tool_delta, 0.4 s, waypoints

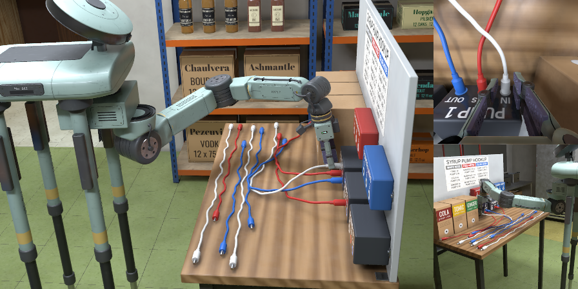R 321 816 1578, 21 98 -3, 12 0 99, 30. Base. Camera 889, -2 42 91, 100 5 0

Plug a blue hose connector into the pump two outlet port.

R512487454502500508497
